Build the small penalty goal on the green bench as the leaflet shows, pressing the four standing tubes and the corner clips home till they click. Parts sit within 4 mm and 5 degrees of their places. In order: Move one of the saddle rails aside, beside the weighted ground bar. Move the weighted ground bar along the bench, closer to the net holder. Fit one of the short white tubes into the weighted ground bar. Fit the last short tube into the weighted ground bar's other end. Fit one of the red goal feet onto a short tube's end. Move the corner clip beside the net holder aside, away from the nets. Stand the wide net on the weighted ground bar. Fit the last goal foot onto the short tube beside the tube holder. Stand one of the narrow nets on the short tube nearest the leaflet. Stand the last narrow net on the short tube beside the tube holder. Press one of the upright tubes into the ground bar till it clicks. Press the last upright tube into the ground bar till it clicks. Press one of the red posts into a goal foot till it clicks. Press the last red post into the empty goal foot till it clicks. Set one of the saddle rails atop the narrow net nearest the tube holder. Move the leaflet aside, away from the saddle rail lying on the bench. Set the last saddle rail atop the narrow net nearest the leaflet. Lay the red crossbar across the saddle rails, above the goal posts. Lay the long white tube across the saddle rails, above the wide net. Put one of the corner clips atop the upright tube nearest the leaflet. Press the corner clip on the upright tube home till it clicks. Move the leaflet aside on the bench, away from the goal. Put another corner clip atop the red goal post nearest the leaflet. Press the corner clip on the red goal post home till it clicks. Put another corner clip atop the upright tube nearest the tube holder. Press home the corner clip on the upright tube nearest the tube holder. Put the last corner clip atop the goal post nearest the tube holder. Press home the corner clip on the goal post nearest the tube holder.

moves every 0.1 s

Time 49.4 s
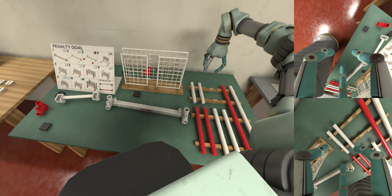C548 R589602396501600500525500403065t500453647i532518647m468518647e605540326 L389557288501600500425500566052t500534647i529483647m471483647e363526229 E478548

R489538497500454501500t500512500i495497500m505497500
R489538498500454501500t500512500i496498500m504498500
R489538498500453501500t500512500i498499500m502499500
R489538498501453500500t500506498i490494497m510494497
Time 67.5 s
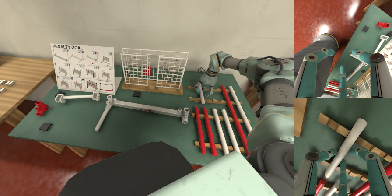C548 R594645394500600500599500486036t500473646i522513647m478513647e604561328 L389557288501600500425500566052t500534647i529483647m471483647e363526229 E478548

Rt500504500i496497500m504497500
Rt500504500i496497500m504497500
Rt500504500i496498500m505498500
Rt500499500i495498500m505498500
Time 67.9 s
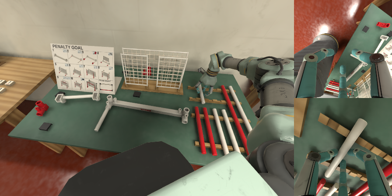C548 R594645394500600500599500486028t500477647i519511647m482511647e604561328 L389557288501600500425500566052t500534647i529483647m471483647e363526229 E478548

Ri500500499m505497500
Ri501500500m505496500
Rt500504499i495497498m504497498
Rt500513495i484491492m514491491
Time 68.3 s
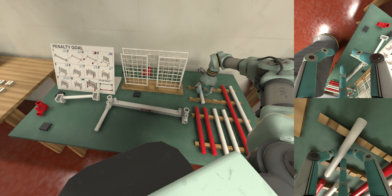C548 R594645394500600500599500486026t500475647i517510646m486509647e604561328 L389557288501600500425500566052t500534647i529483647m471483647e363526229 E478548

Rt500520491i476486485m522486484
Rt500522489i478486485m523485483
Rm517487487
hold
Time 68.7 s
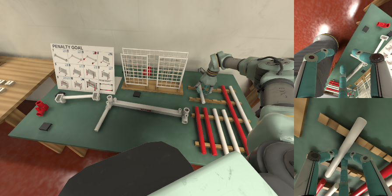C548 R594645394500600500599500486012t500477646i506508642m495508642e604561328 L389557288501600500425500566052t500534647i529483647m471483647e363526229 E478548

Rt500521490
hold
hold
R499490499
R499480499e500489502
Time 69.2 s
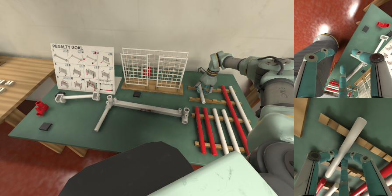C548 R594644394500600500599500486012t500478646i506508642m495508643e604560328 L389557288500600500425500566052t500534647i529483647m471483647e363526229 E478548

R500467499e503482500
R500460498
R500461498
R500468498
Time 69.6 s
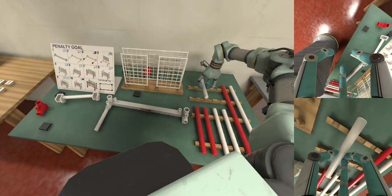C548 R594631394500600501599500486012t500478646i506508642m495508643e606553326 L389556288501600500425500566052t500534647i529483647m471483647e363526229 E478548

R500480499
hold
hold
hold
hold
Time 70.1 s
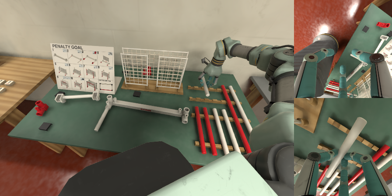C548 R594628394500600500599500486012t500478646i506508642m495508643e607551326 L389556288501600500425500566052t500534647i529483647m471483647e363526229 E478548

B500501499
B500507490
B500519473
B501533454
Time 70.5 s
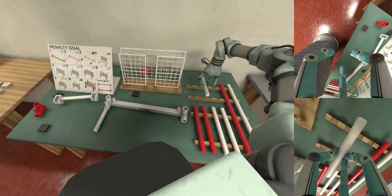C548 R594628393500600500599500486012t500478646i506508642m495508643e605551325 L389556288500600500425500566052t500534647i529483647m471483647e361526228 E478548

B502542442
B503545438
B503542441
B502534452
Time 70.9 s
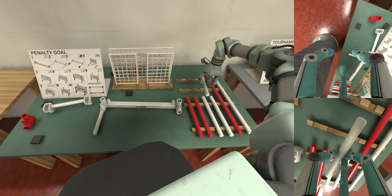C548 R595627394500600501599500486012t500478646i506508642m495508643e608551327 L389557288501600500425501566052t500534647i529483647m471483647e364526230 E478548

B501522468
B500510485
B498510485
R502499499 B494519471
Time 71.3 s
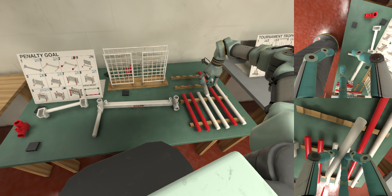C548 R594628394500600500599500486012t500478646i506508642m495508643e607551325 L390556288500600500425501566052t500534647i529483647m471483647e363526228 E478548

B492532452
B491540441
B490543438
B491540443
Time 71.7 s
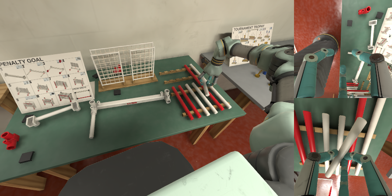C548 R593627393500600501599500486012t500478646i506508642m495508643e607551322 L388556287500600500425500566052t500534647i529483647m471483647e360526229 E478548

B493532454
B496520471
hold
hold
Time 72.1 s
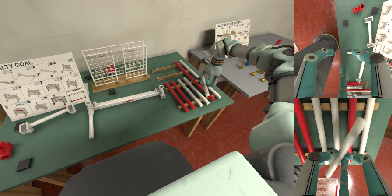C548 R595627394500600501599500486012t500478646i506508642m495508643e608551327 L390557289501600500425501566052t500534647i529483647m471483647e364526230 E478548

hold
hold
hold
hold
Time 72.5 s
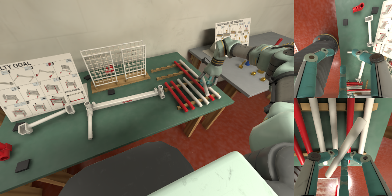C548 R594628394500600500599500486012t500478646i506508642m495508643e607551326 L389556288500600500425500566052t500534647i529483647m471483647e362526229 E478548

hold
hold
hold
hold
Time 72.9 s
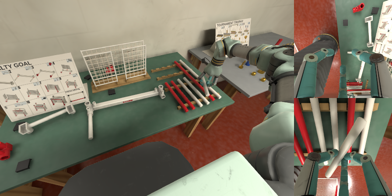C548 R594628394500600500599500486012t500478646i506508642m495508643e607551326 L389556288501600500425500566052t500534647i529483647m471483647e363526229 E478548

hold
hold
R489500492500498500500
R477502485500495500500
